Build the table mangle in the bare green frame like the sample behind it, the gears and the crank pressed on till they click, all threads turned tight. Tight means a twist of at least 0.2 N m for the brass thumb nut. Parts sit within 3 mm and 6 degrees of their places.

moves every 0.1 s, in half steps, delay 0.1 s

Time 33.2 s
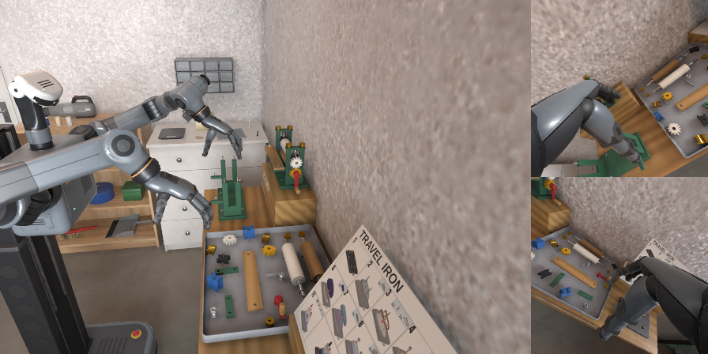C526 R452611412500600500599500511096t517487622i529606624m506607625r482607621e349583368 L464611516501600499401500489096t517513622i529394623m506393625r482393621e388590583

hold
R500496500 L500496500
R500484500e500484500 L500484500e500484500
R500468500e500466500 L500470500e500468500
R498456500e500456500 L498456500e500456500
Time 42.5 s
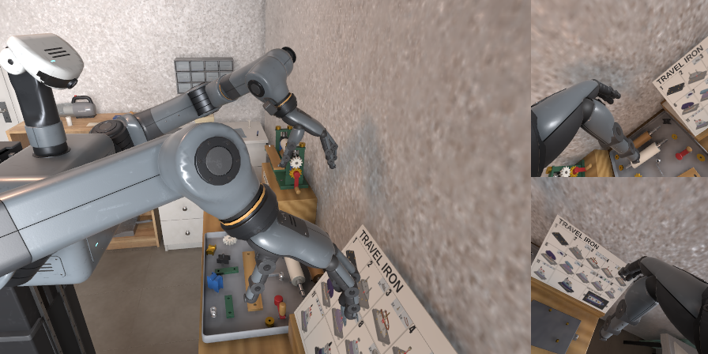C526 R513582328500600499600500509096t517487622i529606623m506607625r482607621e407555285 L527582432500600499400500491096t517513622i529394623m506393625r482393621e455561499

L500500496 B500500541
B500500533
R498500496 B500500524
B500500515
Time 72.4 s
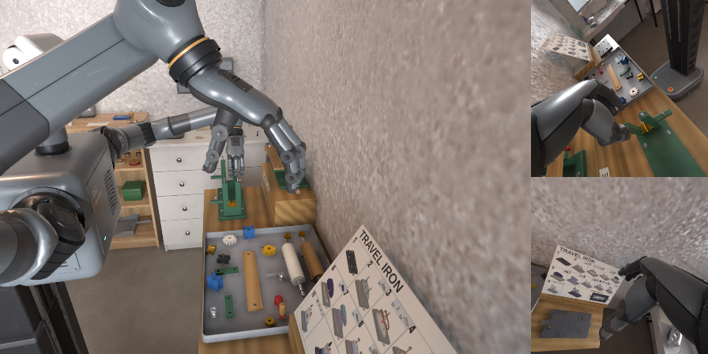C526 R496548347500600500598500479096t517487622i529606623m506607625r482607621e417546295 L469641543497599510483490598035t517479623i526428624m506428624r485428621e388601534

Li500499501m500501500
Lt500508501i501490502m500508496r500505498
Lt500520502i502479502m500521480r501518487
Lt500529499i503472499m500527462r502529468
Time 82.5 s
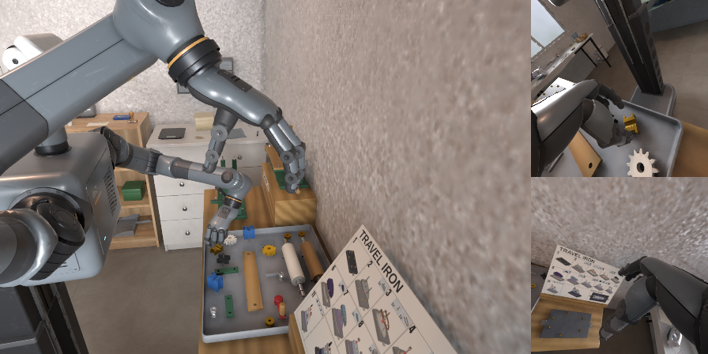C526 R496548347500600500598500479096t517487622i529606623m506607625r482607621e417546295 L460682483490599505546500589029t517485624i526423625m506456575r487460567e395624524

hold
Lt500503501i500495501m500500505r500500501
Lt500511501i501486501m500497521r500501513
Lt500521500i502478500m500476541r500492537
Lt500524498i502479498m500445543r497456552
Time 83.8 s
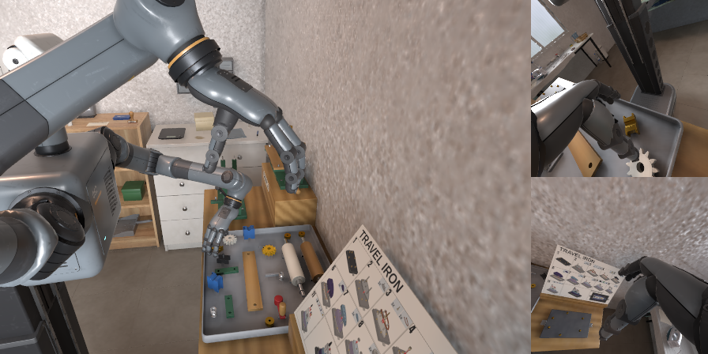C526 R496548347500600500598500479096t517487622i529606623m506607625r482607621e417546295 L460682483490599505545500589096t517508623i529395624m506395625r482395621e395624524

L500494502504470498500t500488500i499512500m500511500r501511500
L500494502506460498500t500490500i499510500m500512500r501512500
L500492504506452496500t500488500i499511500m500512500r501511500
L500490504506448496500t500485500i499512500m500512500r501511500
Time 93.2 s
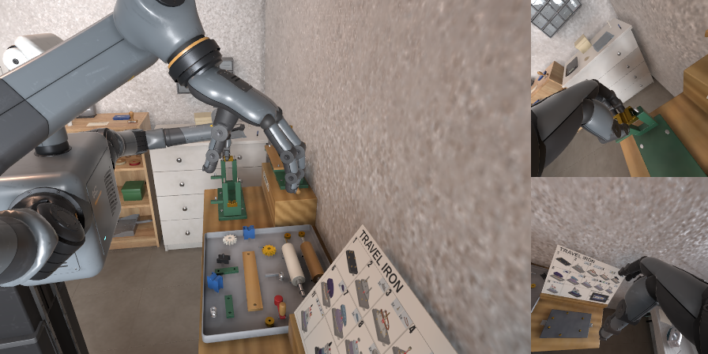C526 R496548347500600500598500479096t517487622i529606623m506607625r482607621e417546295 L457650599503599489516489402022t517472624i525434625m506433624r486439621e381608532

hold
Lt501490497i500506499m500505498
hold
hold
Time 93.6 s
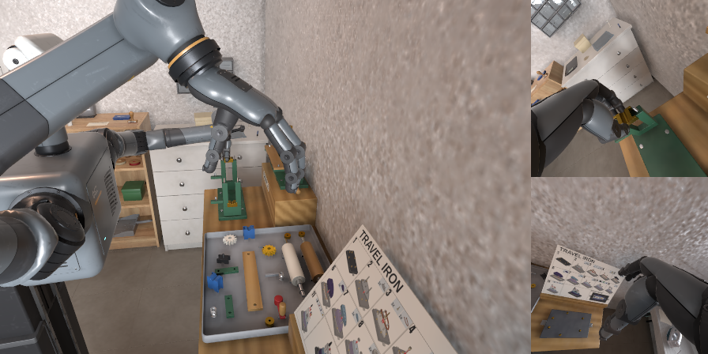C526 R496548347500600500598500479096t517487622i529606623m506607625r482607621e417546295 L457650599503599489516489402022t517472623i525434625m506433624r486439621e381608532

hold
L500514500
L500530500e500506498
L498546500e498510496
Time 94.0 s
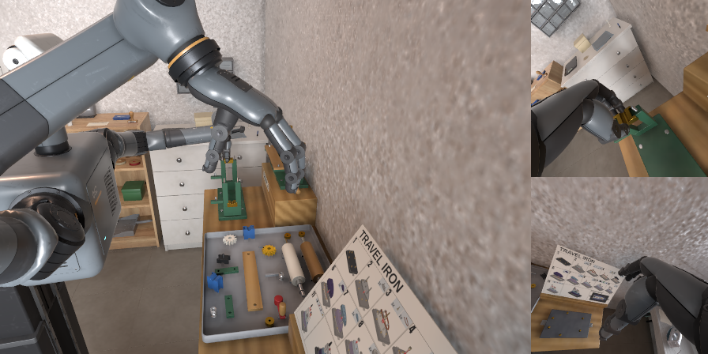C526 R496548347500600500598500479096t517487622i529606623m506607625r482607621e417546295 L457653599503599489516489402022t517472623i525434625m506434624r486438621e381609532

L498554500r500503499
L500556498498500500500
L500552500492500500500
L500542502484500497500
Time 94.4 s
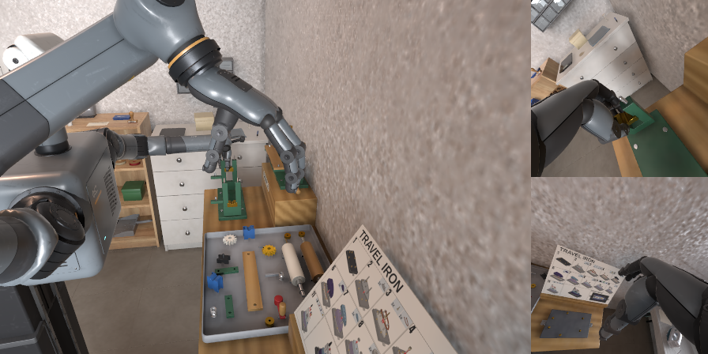C526 R496548347500600500598500479096t517487622i529606623m506607625r482607621e417546294 L457664599503599488516488402022t517472623i525434625m506434624r486439621e382612531

L500534502478500495500
L498526504478500495500
L500524502482500497500
L500522500490500500500
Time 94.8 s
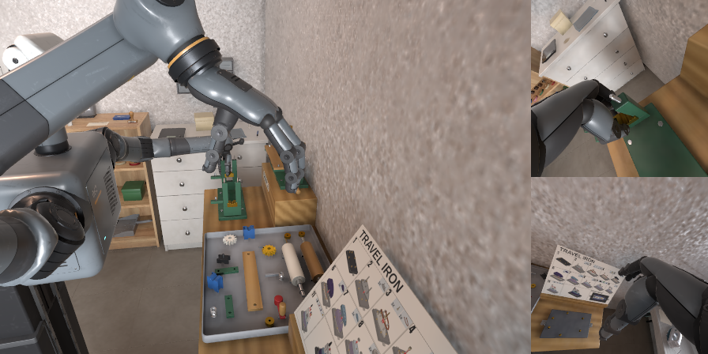C526 R496548347500600500598500479096t517487622i529606623m506607625r482607621e417546294 L457671600506596473515473405022t517472623i525434625m506434623r486440621e386614530

L500522498496500500500
hold
hold
hold
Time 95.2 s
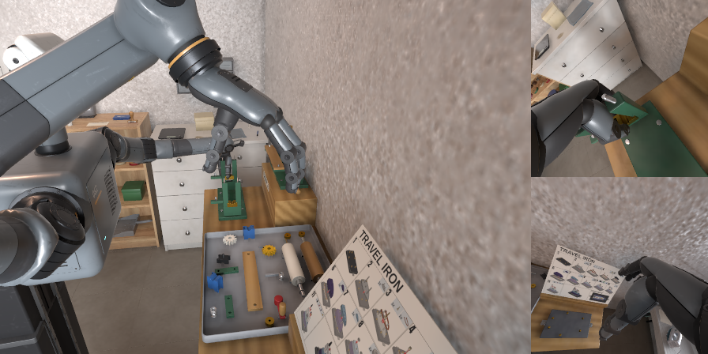C526 R496548347500600500598500479096t517487622i529606623m506607625r482607621e417546294 L457674600506595471515470406022t517473623i525434625m506434623r486440621e389615530

L500498500500500500500
hold
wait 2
Lt501491498i500505499m500503499r500501500
L500500498t500496499i500502499m500501499r500501500
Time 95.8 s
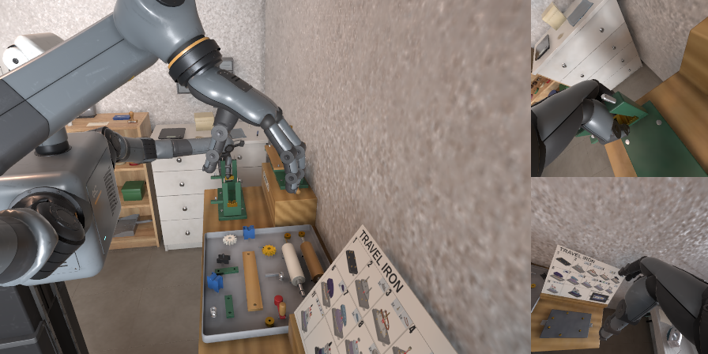C526 R496548347500600500598500479096t517487622i529606623m506607625r482607621e417546294 L457674600506595471515470406022t517473623i525434625m506434623r486440621e389615530

L498502498498498500500t500501500i500499500m500499500r500499500
Lt500501500i500499500m500499500
L500502498t500502500i500498500m500498500r500498500
L500502498t500502500i500498500m500498500r500498500
Lt500504500i500496500m500496500r500496500
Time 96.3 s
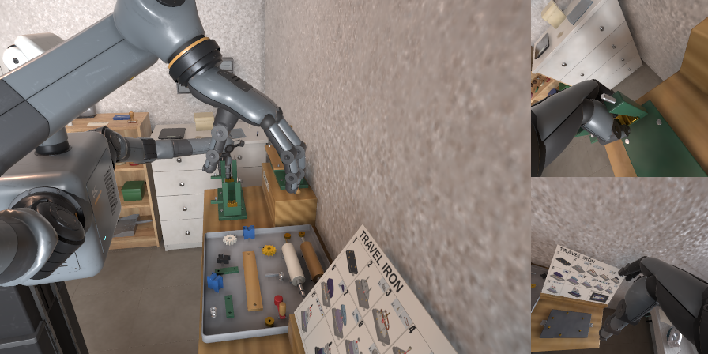C526 R496548347500600500598500479096t517487622i529606623m506607625r482607621e417546294 L457674599506595470515470406025t517474623i525433625m506432623r486438621e389615530

Lr500496500
Lt500503500m500499500
Lm500501500r500499500
hold
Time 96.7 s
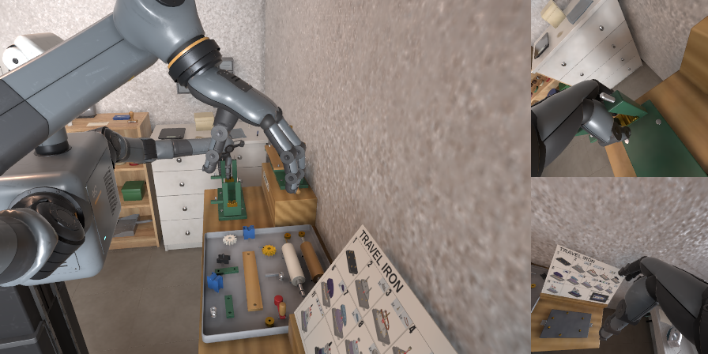C526 R496548347500600500598500479096t517487622i529606623m506607625r482607621e417546294 L457674599506595470515469406033t517478623i526429625m506429623r486433621e389615530

hold
L500484500
L500466500504500498500
L500450498516500501500
L498440494526500503500i500499500m500499501r500495500
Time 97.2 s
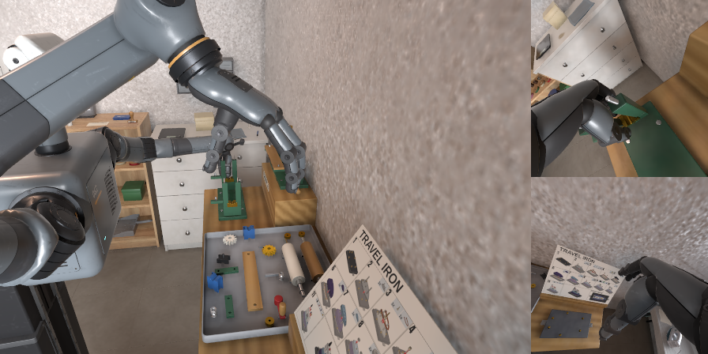C526 R496548347500600500598500479096t517487622i529606623m506607625r482607621e417546294 L457671599506596471515471406033t517478623i526429625m506430623r486433621e388614530

L500422494526500503500
L500410494520500503500m500498501r500495500
L502402498510500502500
L502404498e499460512
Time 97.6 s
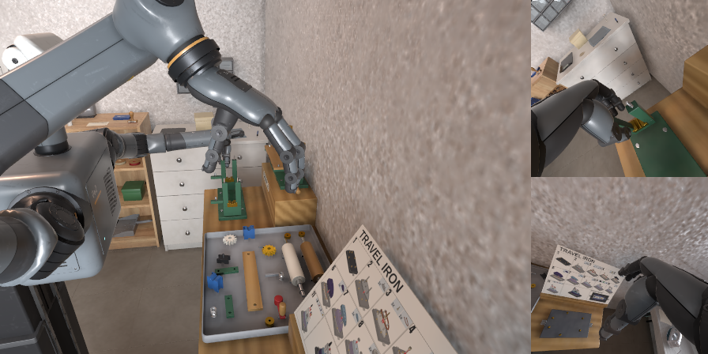C526 R496548347500600500598500479096t517487622i529606623m506607625r482607621e417546294 L457655599504599489516488402034t517479623i526428625m506429624r485429621e381610532

L504426494498502500500
L509454484498506500500t500503500i500497500m500497500r500497500
L526476459500514500500t500505500i501495500m500494500r499494500
L543488434502522500500t500505500
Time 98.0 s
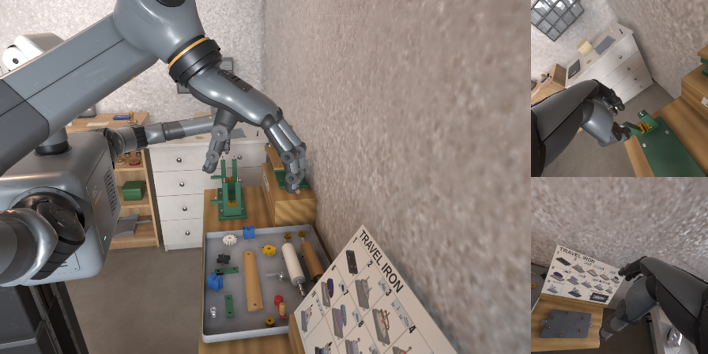C526 R496548347500600500598500479096t517487622i529606623m506607625r482607621e417546294 L458639597504599489514489402035t517479623i526427625m506428624r485427621e381604533

L554498414502528500500r500497500
L558500407502532500500
L560500405502532500500e508506498
L560500405502532500500e514506499
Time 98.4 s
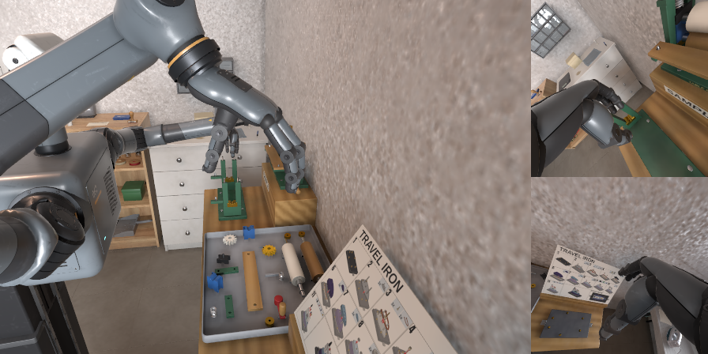C526 R496548347500600500598500479096t517487622i529606623m506607625r482607621e417546294 L469638581502600491495491401045t517484623i526423625m506422625r485422621e381606533

L560500405500532500500e522506499
L558500403500532500500
L560500403500532498500
L560500405502532498500
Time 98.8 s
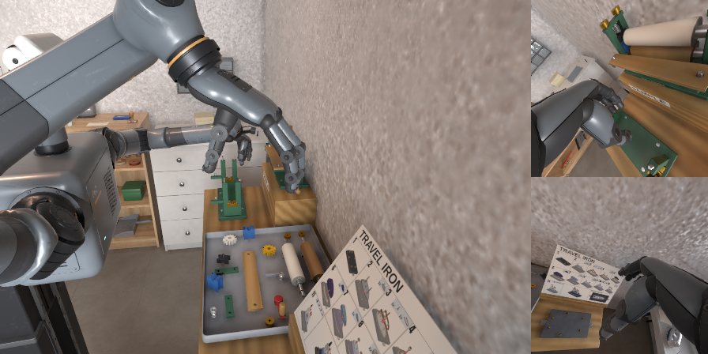C526 R496548347500600500598500479096t517487622i529606623m506607625r482607621e417546294 L481637560499600492471493404045t517484623i526423625m506422625r485422621e385607533

L560500405502532500500
L560502405502530500500
L558508405500530498500
L558514405500532498500
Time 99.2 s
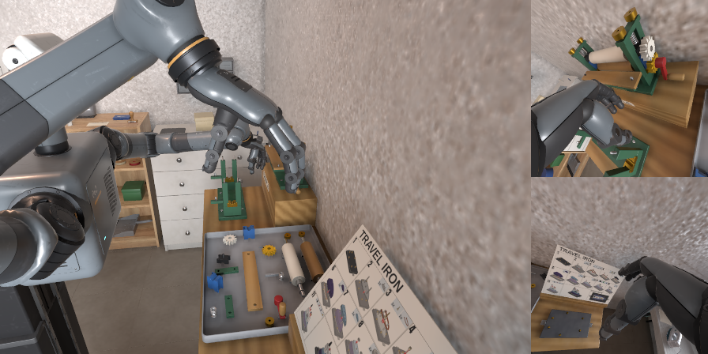C526 R496548347500600500598500479096t517487622i529606623m506607625r482607621e417546295 L495638540498600495450494414045t517484623i526423625m506422625r485422621e395611531

L558524407500532498500e549516482
L556534410500530498500e545516480
L554540412500530498500e543522476
L554544412500530498500e545524472
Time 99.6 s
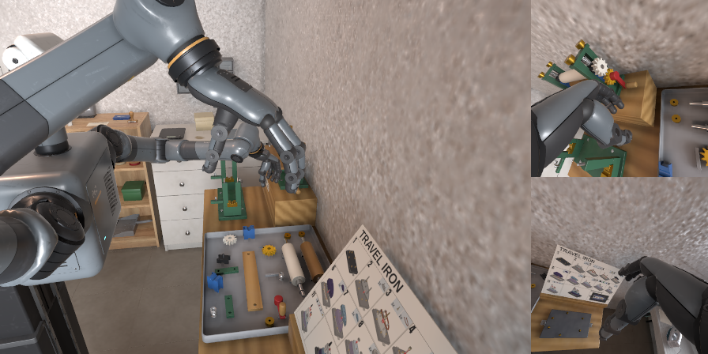C526 R496548347500600500598500479096t517487622i529606623m506607625r482607621e417546294 L507642519497600496431495428045t517484623i526423625m506422625r485422621e405614527

L554546412502528498500e545524470
L554544412502528496500e545522468
L554544412500528496500e546520464
L554544412500530498500
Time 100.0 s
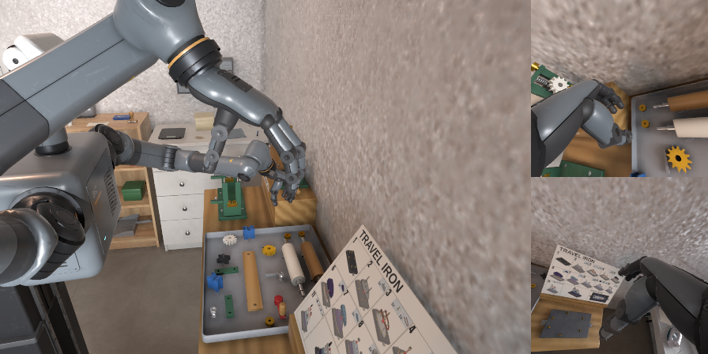C526 R496548347500600500598500479096t517487622i529606623m506607625r482607621e417546295 L519652500498600498417497444045t517484623i526423625m506422624r485422621e415619520

L554546412500530498500
L554546412500528498500
L554546414500528496500
L554546416500528496500
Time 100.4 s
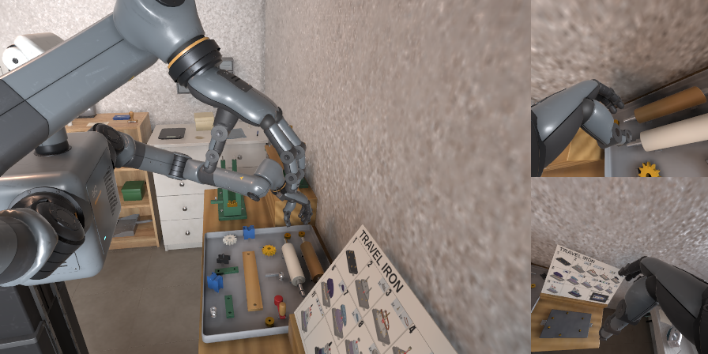C526 R496548347500600500598500479096t517487622i529606623m506607625r482607621e417546294 L531662481498600499407498464045t517484623i526423625m506422624r485422621e426623511

L548548422500526498500
L541548434500522498500e536502456
L524544461500512498500
L511536486500504498500
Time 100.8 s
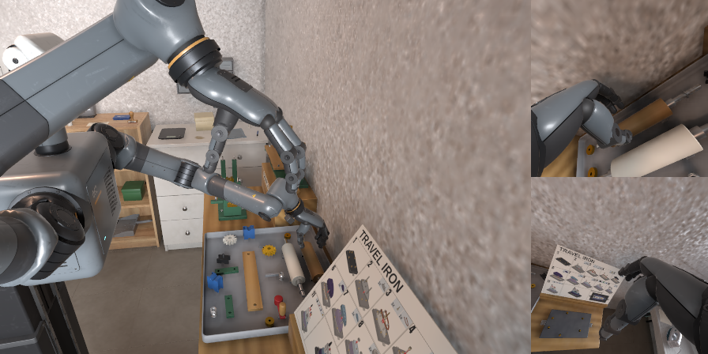C526 R496548347500600500598500479096t517487622i529606623m506607625r482607621e417546294 L541672464499600500402499482045t517484623i526423625m506422624r485422621e435624500

L502522500
hold
hold
hold
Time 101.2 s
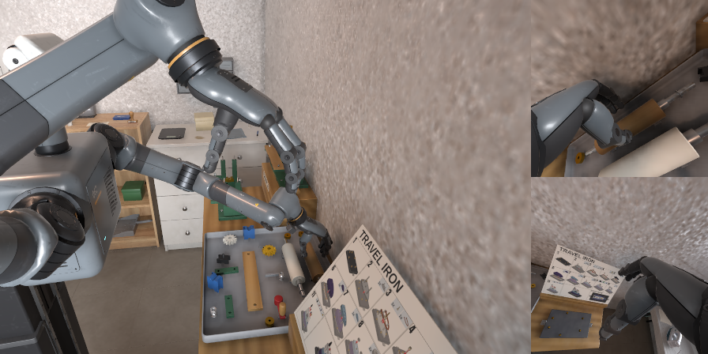C526 R496548347500600500598500479096t517487622i529606623m506607625r482607621e417546295 L543677462500600500401500484045t517484623i526423625m506422624r485422621e436625497

hold
L500512500
L498526500
L498540500
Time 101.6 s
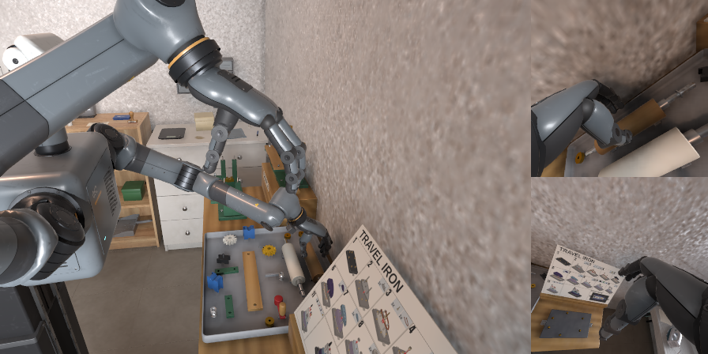C526 R496548347500600500598500479096t517487622i529606623m506607625r482607621e417546295 L543678462500600500401500484045t517484623i526423625m506422624r485422621e436626497

L500546500
L500540500
L500526500
L500514500
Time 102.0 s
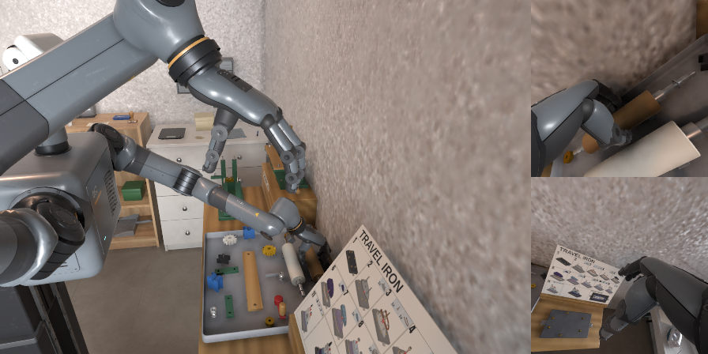C526 R496548347500600500598500479096t517487622i529606623m506607625r482607621e417546295 L543687463500600500401500484045t517484623i526423625m506422624r485422621e435628495

hold
hold
Lt500497500i500503500m500503500r500503500
Lt500494500i499506500m500505500r500505500
Lm500505500r500505500
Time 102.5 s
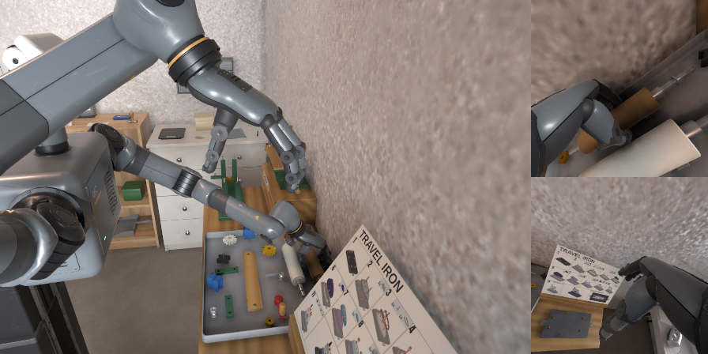C526 R496548347500600500598500479096t517487622i529606623m506607625r482607621e417546295 L543689462500600500401500484044t517483623i526423625m506423624r485423621e435629494

Lt500499500i500501500m500501500r500501500
Lt501488498i500507498m500502499r500502499
Lt502475494i499513497m500506498r500504499
Lt503467490i499518495m500509497r500505499
hold
Lt503468490i498519495m500510497
hold
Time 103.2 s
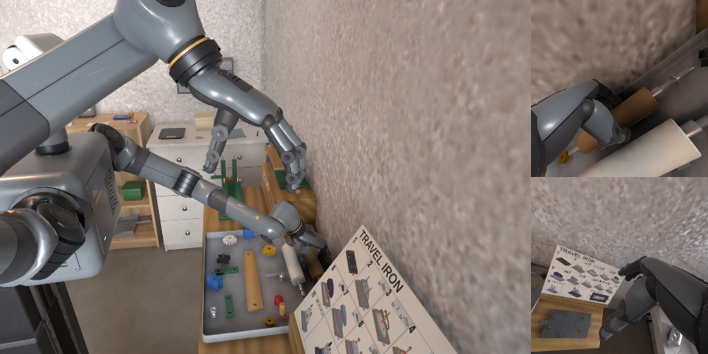C526 R496548347500600500598500479096t517487622i529606623m506607625r482607621e417546295 L543689463500600500401500484037t517479623i526426625m506426624r485425621e435629494

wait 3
Lt503470491m500509498
L500496500
Lt503471491i499518496
hold
Lt503472492i499517496
hold
L498488500t502473493i499516496m500508498
L498474500t502474493
L498456502
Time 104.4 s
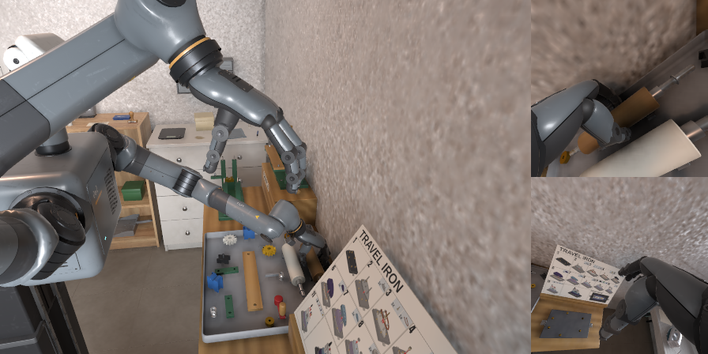C526 R496548347500600500598500479096t517487622i529606623m506607625r482607621e417546295 L543688463500600500401500484037t517480623i526427625m506426624r485425621e435629494

L498440502i499515497r500504499
L489432516500502500500e494478534
L472436537e478478551
L457438556e461482562
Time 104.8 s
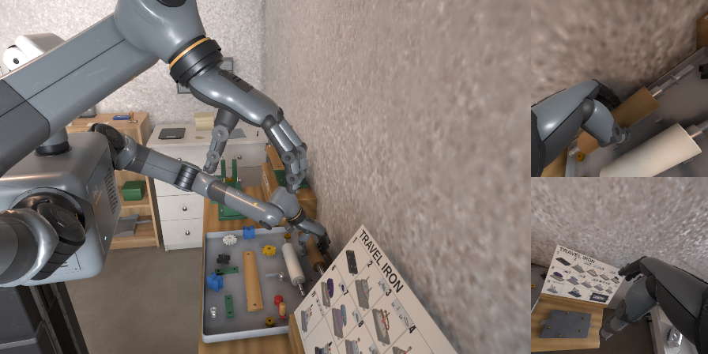C526 R496548347500600500598500479096t517487622i529606623m506607625r482607621e417546294 L541676465500600500401500485037t517480623i526427625m506426624r485425621e435626499

L449436568e453480566
L445432574e447476568
L445432576t502475493m500507498e445470566
L442436578e439468561
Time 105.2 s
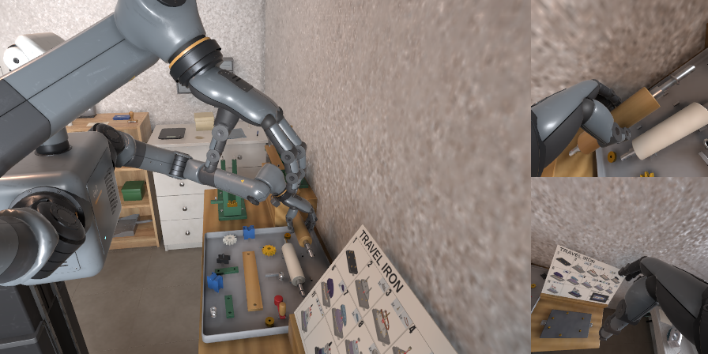C526 R496548347500600500598500479096t517487622i529606623m506607625r482607621e417546294 L530663479501600500401500485037t517480623i526427625m506426624r485425621e425622512

L440444579e433466557
L436454585e428462553
L434462587e422460549
L434466589e420456542
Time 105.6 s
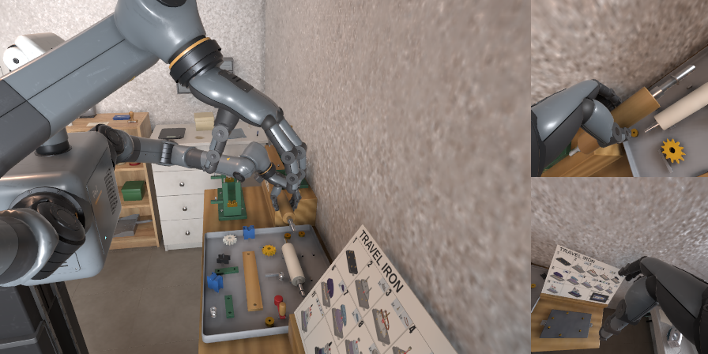C526 R496548347500600500598500479096t517487622i529606623m506607625r482607621e417546294 L518652497500600500401500485037t517480623i526427625m506426624r485425621e410615525

L434470589e418448538
L434470589
L434470589
L434470589
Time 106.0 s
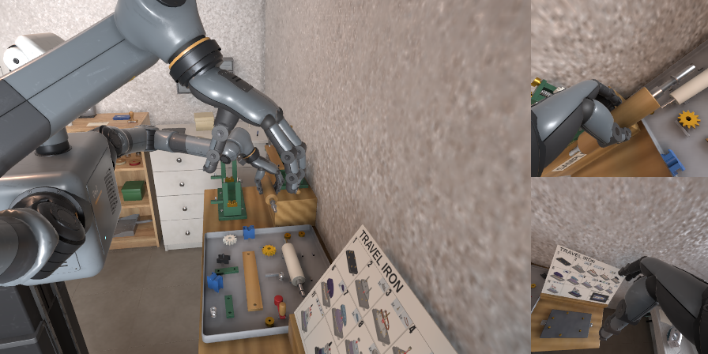C526 R496548347500600500598500479096t517487622i529606623m506607625r482607621e417546294 L503646516501600500401500485037t517480623i526427625m506426624r485425621e393604533

L434472589
L434472587
L434470587e440414493
L436470585e442464491
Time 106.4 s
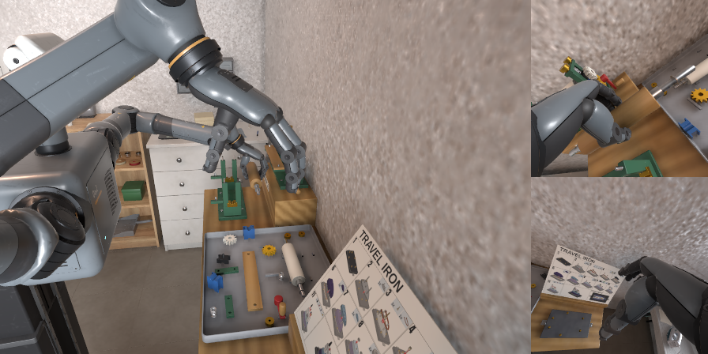C526 R496548347500600500598500479096t517487622i529606623m506607625r482607621e417546294 L489641535501600500401500485037t517480623i526427625m506426624r485425621e376588535

Re502500498 L436474585e446512490
L434482591e448534492
L432494593e458538490
L436502587e462532488
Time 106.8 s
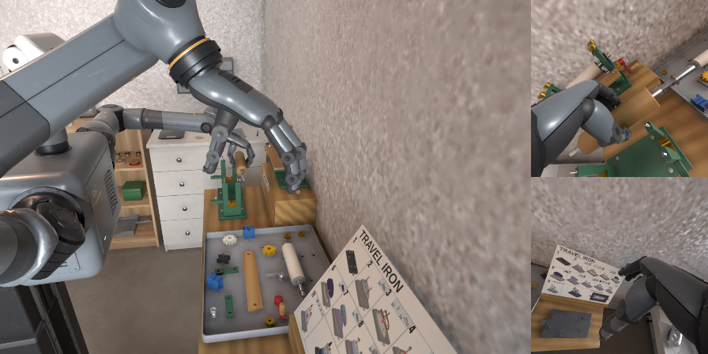C526 R496549347500600500598500479096t517487622i529606623m506607625r482607621e417546294 L475637554501600499401500485037t517480623i526427625m506426624r485425621e364586533

L443514576e474526491
L460526554
L479540527
L494562508
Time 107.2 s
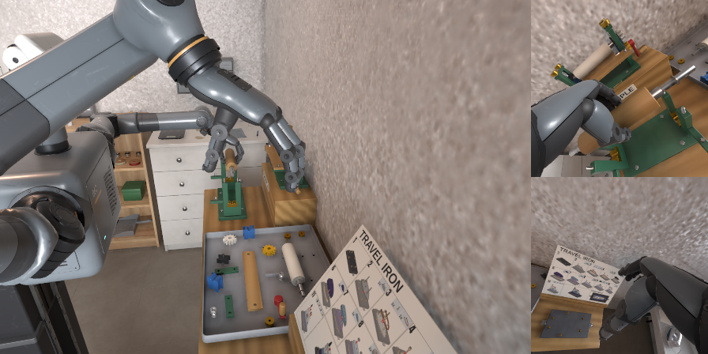C526 R496548347500600500598500479096t517487622i529606623m506607625r482607621e417546294 L464642569500600499401500485037t517480623i526427625m506426624r485425621e358592531

L498586502
L500600500
L500602498e512534499
L500584498e508530496
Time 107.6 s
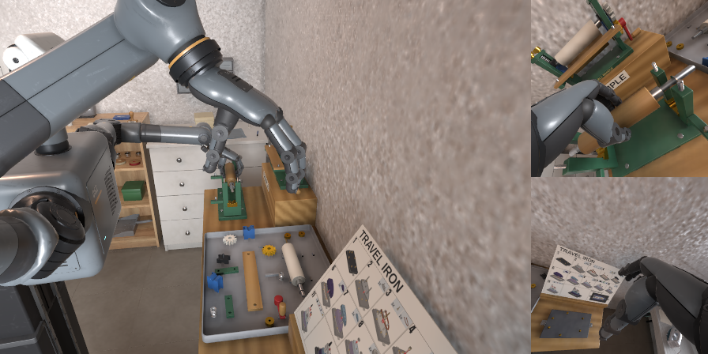C526 R496548347500600500598500479096t517487622i529606623m506607625r482607621e417546294 L464661569500600499401500485037t517480623i526427625m506426624r485425621e359598531

L498554498e506524496
L500526498e504514498
L500508496
hold
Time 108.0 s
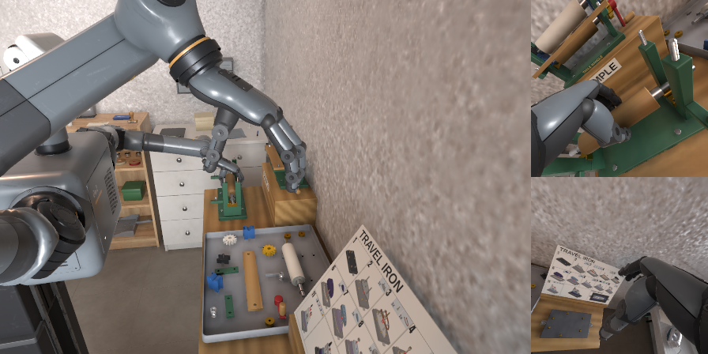C526 R496548347500600500598500479096t517487622i529606623m506607625r482607621e417546294 L464672569500600499401500485037t517480623i526427625m506426624r485425621e361603530

hold
L500498500
hold
hold
hold
